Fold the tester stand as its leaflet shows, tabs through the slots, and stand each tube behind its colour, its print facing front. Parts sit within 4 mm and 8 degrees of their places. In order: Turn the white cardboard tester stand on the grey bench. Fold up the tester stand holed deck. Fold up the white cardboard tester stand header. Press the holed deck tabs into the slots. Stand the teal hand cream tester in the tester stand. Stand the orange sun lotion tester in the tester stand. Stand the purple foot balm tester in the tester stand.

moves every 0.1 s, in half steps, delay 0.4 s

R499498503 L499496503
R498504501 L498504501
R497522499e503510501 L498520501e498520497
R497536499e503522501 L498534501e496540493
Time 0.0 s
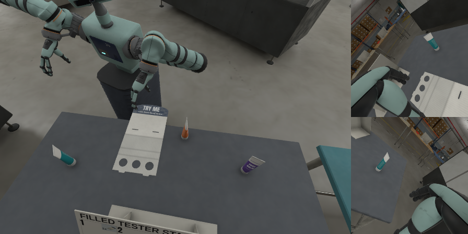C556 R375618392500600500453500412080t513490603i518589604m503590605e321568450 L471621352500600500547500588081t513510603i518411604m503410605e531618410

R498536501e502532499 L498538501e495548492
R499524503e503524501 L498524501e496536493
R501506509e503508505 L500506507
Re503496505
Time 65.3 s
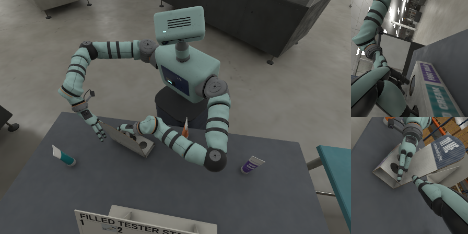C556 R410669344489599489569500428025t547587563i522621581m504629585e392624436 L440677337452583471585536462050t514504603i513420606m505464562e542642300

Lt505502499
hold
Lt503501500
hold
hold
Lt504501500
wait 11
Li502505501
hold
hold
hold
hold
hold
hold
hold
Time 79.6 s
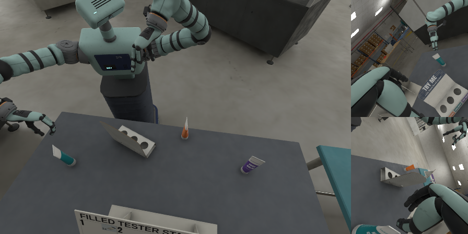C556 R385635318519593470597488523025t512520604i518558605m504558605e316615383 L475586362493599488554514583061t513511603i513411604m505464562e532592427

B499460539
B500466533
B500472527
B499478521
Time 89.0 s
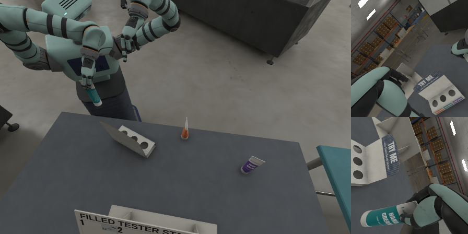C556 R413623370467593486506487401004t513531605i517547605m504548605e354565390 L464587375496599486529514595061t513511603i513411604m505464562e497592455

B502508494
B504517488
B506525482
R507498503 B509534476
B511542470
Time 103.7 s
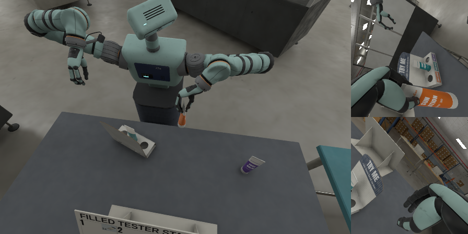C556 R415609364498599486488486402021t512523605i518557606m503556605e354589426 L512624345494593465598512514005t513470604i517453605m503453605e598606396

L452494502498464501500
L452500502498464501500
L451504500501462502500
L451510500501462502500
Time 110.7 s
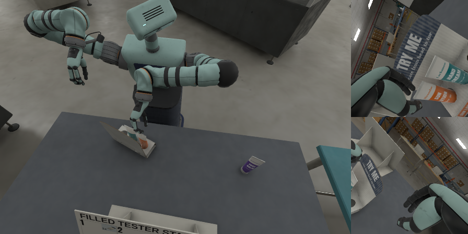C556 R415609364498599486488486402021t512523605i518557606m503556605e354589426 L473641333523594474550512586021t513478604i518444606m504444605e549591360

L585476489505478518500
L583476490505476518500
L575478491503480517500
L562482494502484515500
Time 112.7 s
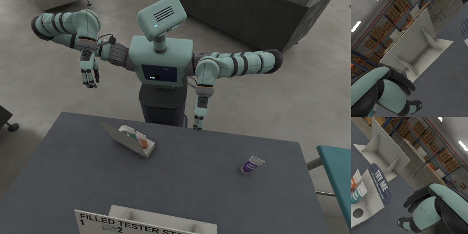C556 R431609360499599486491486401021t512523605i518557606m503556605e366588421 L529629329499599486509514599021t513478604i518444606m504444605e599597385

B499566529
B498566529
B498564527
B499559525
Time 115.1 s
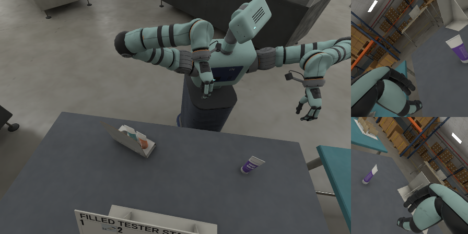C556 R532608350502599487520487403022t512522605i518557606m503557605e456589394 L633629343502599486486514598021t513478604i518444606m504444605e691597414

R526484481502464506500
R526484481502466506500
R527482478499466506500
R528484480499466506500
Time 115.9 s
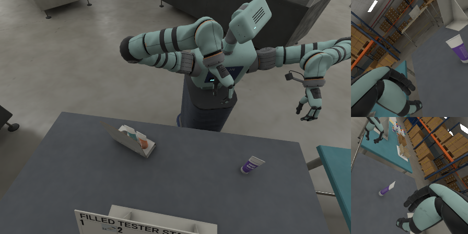C556 R543602340497600491567495426024t513521605i518558606m503558605e463588384 L633629343502599486486514598021t513478604i518444606m504444605e691597414

R526484481497466507500
R526486481497466507500
R526490481497466507500e538498474
R526496481497466507500
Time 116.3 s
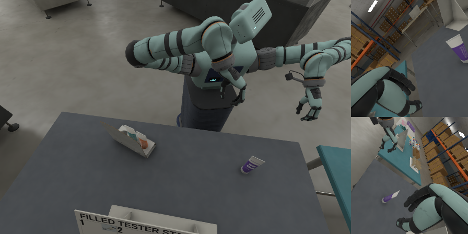C556 R549599335495599490584499446024t513521605i518558606m503558605e469587377 L633629343502599486486514598021t513478604i518444606m504444605e691597414

R524500482496466505500
R524506482496466505500
R526512481496466505500
R526518481494466506500
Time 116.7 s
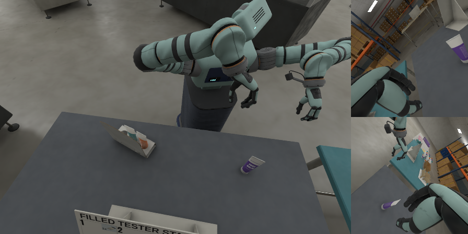C556 R555597330492599487595503470024t513521605i518558606m503558605e478587371 L633629343502599486486514598021t513478604i518444606m504444605e691597414

R524524482493466504500
R524528482493466504500
R524530482493466504500
R524534482493466504500
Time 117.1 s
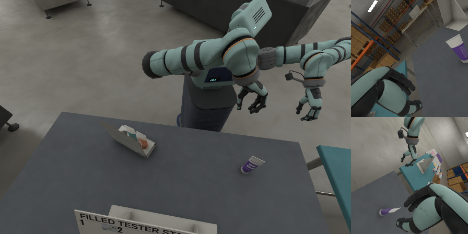C556 R561600325492598482600507496024t513521605i518558606m503558605e486589365 L633629343502599486486514598021t513478604i518444606m504444605e691597414

R524536482493466504500
R524536482493466504500
R524536482494466502500
R523536481494466502500
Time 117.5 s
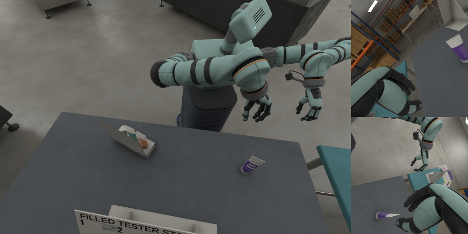C556 R567606320495597476597511522024t513521605i518558606m503558605e493594359 L633629343502599486486514598021t513478604i518444606m504444605e691597414

R523536481492466503500
R524536482491466501500
R524536482491466501500
R522534482491466501500
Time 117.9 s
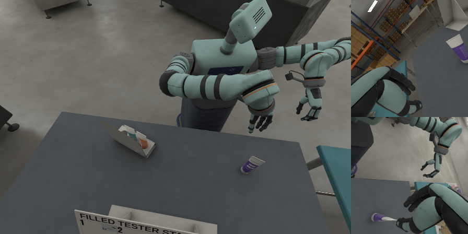C556 R573615316499596471587515547024t513521605i518558606m503558605e500600354 L633629343502599486486514598021t513478604i518444606m504444605e691597414

R522534482493466500500e552534489
R523536481493466500500e557538493
R523542481493466500500e557538497
R521544484492468498500
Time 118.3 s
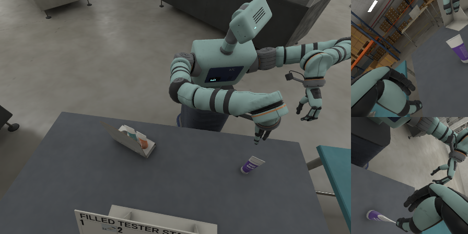C556 R579624311507594466572519567024t513521605i518558606m503558605e509606351 L633629343502599486486514598021t513478604i518444606m504444605e691597414

R512550490493476500500
R506546494496486500500
R501528497
R498508501
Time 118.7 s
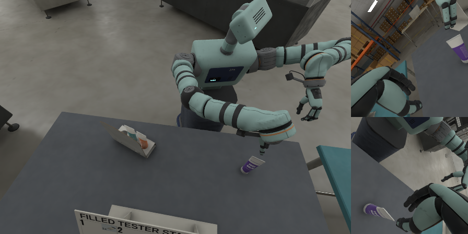C556 R584633306516592465552522583024t513521605i518558606m503558605e520613349 L633629343502599486486514598021t513478604i518444606m504444605e691597414

hold
hold
hold
hold
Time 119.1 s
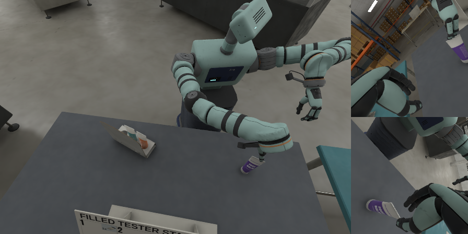C556 R586641304520591464544524586024t513521605i518558606m503558605e524619348 L633629343502599486486514598021t513478604i518444606m504444605e691597414

R498516504499502498500
R498538504
R497548502500502500500
R497550502t500504500i499496500m500497500
R497542502t500504499i499497499m500499499
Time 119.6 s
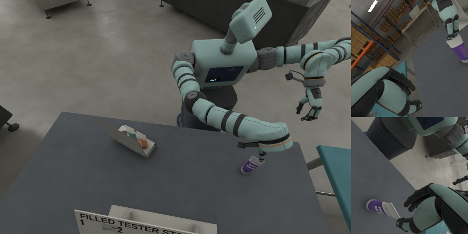C556 R586641304520591464544524586024t513521605i518558606m503558605e524619348 L633629343502599486486514598021t513478604i518444606m504444605e691597414

R497530502t500508498i499494498m500497499
R498514504t500501500i500498500m500499500
Rt500505499i500497500m500498500
Rt501508498i500495499m500497499
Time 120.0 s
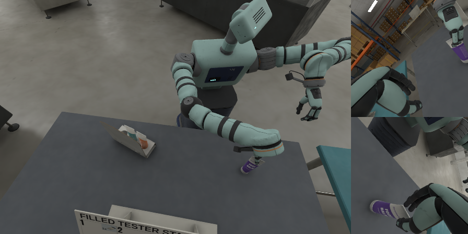C556 R587652304519591464545525586023t513521605i518557606m503558605e521626347 L633629343502599486486514598021t513478604i518444606m504444605e691597414

Ri500494498m500497499
Rt501509497i500494498m500497499
Ri500494498
R497482502t500508498m500498500
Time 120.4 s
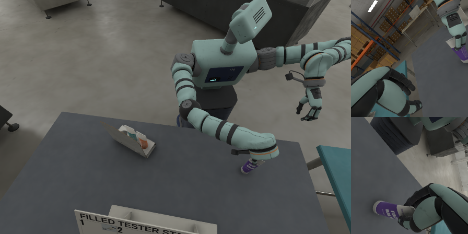C556 R587656304519591464546524586015t513526604i517553605m503556605e520629347 L633629343502599486486514598021t513478604i518444606m504444605e691597414

R497466502i500493498
R498462504
R499466506t501507498i499492498m500497499
R498478504
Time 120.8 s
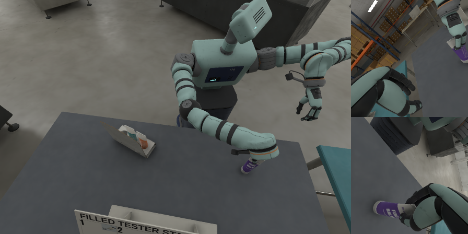C556 R587656304519591464546524586007t514531603i518550604m503552604e520629347 L633629343502599486486514598021t513478604i518444606m504444605e691597414

Rt502508497m500497499
R497496502t502509497i500492497
hold
R493492504500502500500
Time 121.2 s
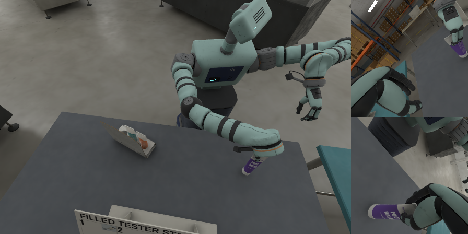C556 R587649304519591464546524586006t513532603i518550605m503552604e521625347 L633629343502599486486514598021t513478604i518444606m504444605e691597414

R480466510502512499500
R466436517502524499500
R455418522503530498500
R448414523502532496500
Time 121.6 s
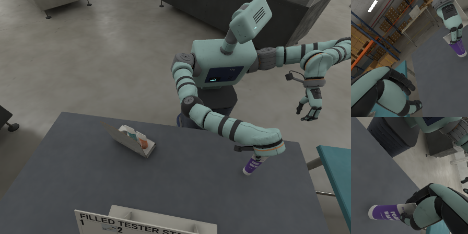C556 R586649304519591464546524586005t513532603i518549605m503550604e521624347 L633629343502599486486514598021t513478604i518444606m504444605e691597414

R447416524502534496500e443454510
R447424524505536497500e445456514
R447434521505536497500e449464516
R449442520505536497500e449466520
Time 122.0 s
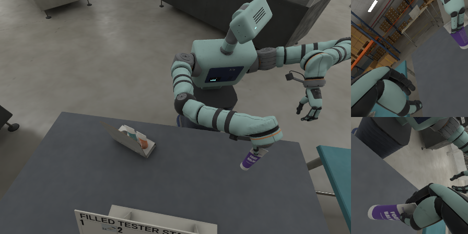C556 R580637307514592462558523578005t513532603i518549605m503550604e513619347 L633629343502599486486514598021t513478604i518444606m504444605e691597414

R448452523502536496500e448476519
R447462524502534496500e446484520
R447476521503534498500
R449480520502536496500
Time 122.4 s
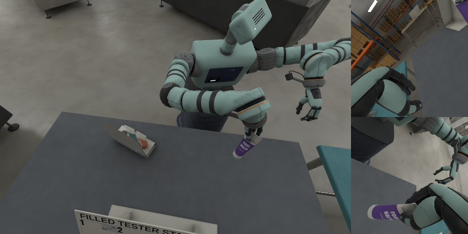C556 R569621311506592461578520560005t513532603i518549605m503550604e499610350 L633629343502599486486514598021t513478604i518444606m504444605e691598414

R448490523502536496500
R448494523502534496500
R450496522502534496500
R449496520502534496500
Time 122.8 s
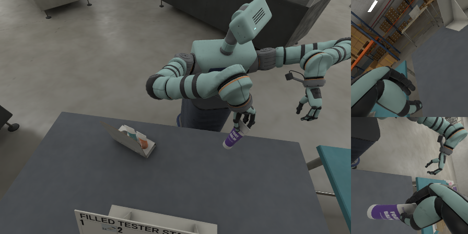C556 R557613316498592462591517537005t513532603i518549605m503550604e486605356 L633629343502599486486514598021t513478604i518444606m504444605e691597414

R447496521502534496500
R448496523501536497500
R450496522500536496500
R450496522500534496500
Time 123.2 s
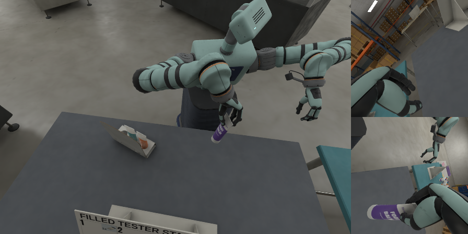C556 R546612320491593464599513511005t513532603i518549605m503550604e474604363 L633629343502599486486514598021t513478604i518444606m504444605e691597414

R450496522501534497500
R449496520501536497500
R449498520500536496500
R450498522498534497500
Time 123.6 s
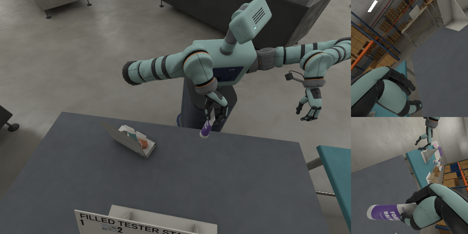C556 R534612325485594468598510484005t513532603i518549605m503550604e463604372 L633629343502599486486514598021t513478604i518444606m504444605e691597414

R450496522499534498500
R453494520499532498500
R471496514499520498500
hold
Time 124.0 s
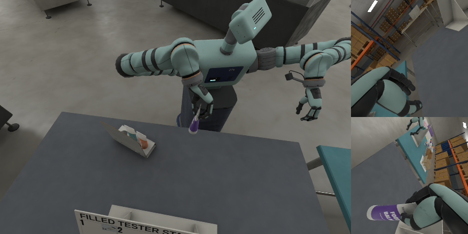C556 R523613329480594472590507458005t513532603i518549605m503550604e455603382 L633629343502599486486514598021t513478604i518444606m504444605e691597414

hold
hold
hold
hold
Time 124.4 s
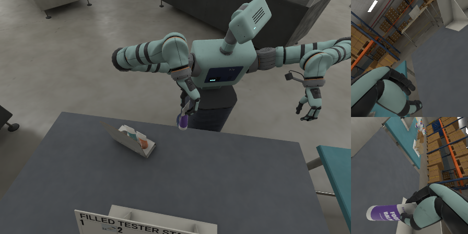C556 R514612333476594475580504440005t513532603i518549605m503550604e450603390 L633629343502599486486514598021t513478604i518444606m504444605e691597414

R503494505
hold
Rt503509497i499491497m500497499
hold
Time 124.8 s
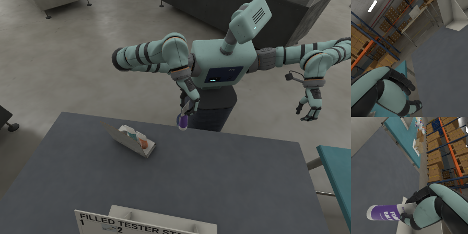C556 R513613333476594476579505439005t513532603i518549605m503550604e450603390 L633629343502599486486514598021t513478604i518444606m504444605e691597414

hold
R479496511499516498500
R456496521498532497500
R448496523496536498500
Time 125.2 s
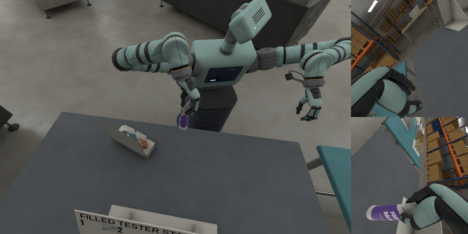C556 R514612333476594476579505439005t513532603i518549605m503550604e450603390 L633629343502599486486514598021t513478604i518444606m504444605e691597414

R448496523496536498500
R450496522498536497500
R449496520497534499500
R449496520497534499500
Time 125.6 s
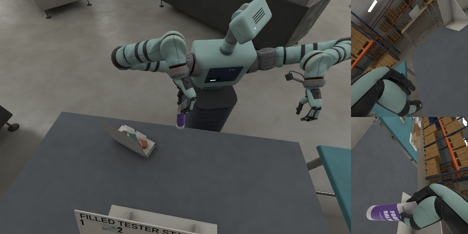C556 R509612335475594478571503430005t514532603i517549605m503549604e448604394 L633629343502599486486514598021t513478604i518444606m504444605e691597414

R450496522497536499500
R450496522497536499500
R450496522497536499500t500510497m501499500
R450498522496536500500
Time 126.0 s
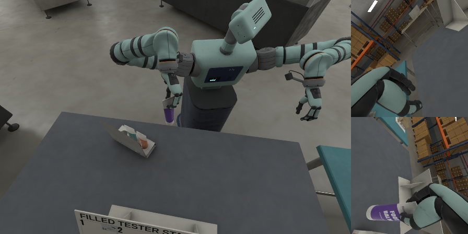C556 R497612340471594483550500414005t514532603i517549605m503549604e444605403 L633629343502599486486514598021t513478604i518444606m504444605e691597414

R450502522496534500500
R452508521497534499500
R451514519498536501500
R449522520497536502500
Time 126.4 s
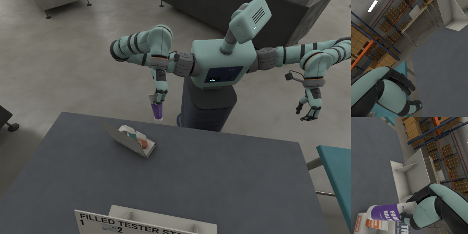C556 R486612344469594489525497403005t514532603i517549605m503549604e442606411 L633629343502599486486514598021t513478604i518444606m504444605e691597414

R450530522496536500500e496512538
R450538522497534502500e496512538
R450546522497534502500e500508540
R449556520497536502500e502506541
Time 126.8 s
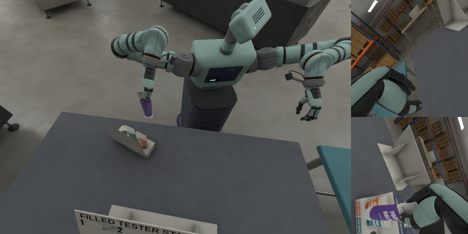C556 R476614348467594494502494400005t513532604i517549605m504550604e441607419 L633629343502599486486514598021t513478604i518444606m504444605e691597414

R449564516497536502500e502506537
R445566506497534502500e503502524
R443562491497530502500e502498506
R447544465497520502500e498496478
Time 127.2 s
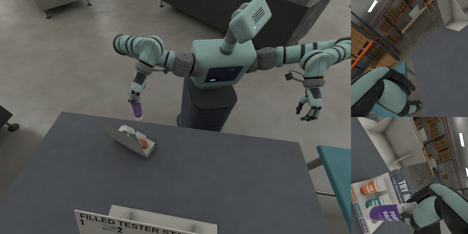C556 R463624353466594502471491405005t513532604i517549605m504550604e440610429 L633629343502599486486514598021t513478604i518444606m504444605e691597414

R456524445498508501500t502510496i500490496m500497499e496496455
R469516446
R480510461
R493504481
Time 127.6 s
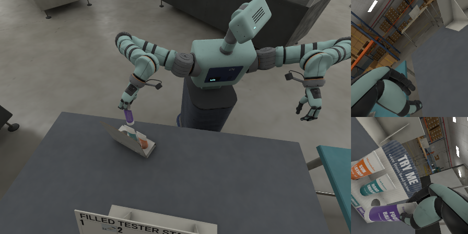C556 R451639354466594508448489415005t513532604i517549605m504550604e441611435 L633629343502599486486514598021t513478604i518444606m504444605e691597414

hold
hold
R501494502
R501496502
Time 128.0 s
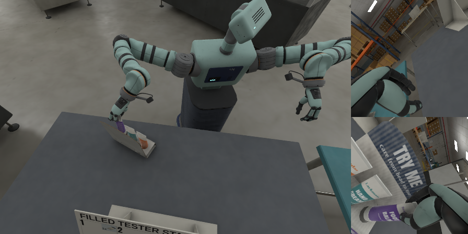C556 R443644343466594510445489417004t514532603i518548605m504550604e440610427 L633629342502599486486514598021t513478604i518444606m504444605e691597414

R504500507500498500500
R506504513500496500500
R503502512500496500500
hold
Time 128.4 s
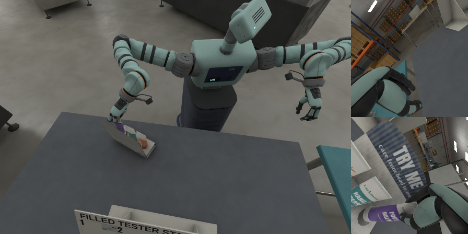C556 R443645343466593509445488417004t514532603i518548605m504550604e440610427 L633629343502599486486514598021t513478604i518444606m504444605e691597414

R501496502
hold
hold
hold
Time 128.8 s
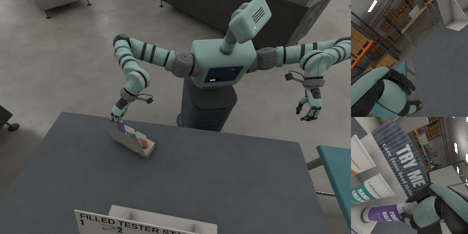C556 R443646344465593509447488416004t514532603i518548605m504550604e440610429 L633629343502599486486514598021t513478604i518444606m504444605e691597414

R502496503503498501500
R502500503
R501504502
R501508502500498500500
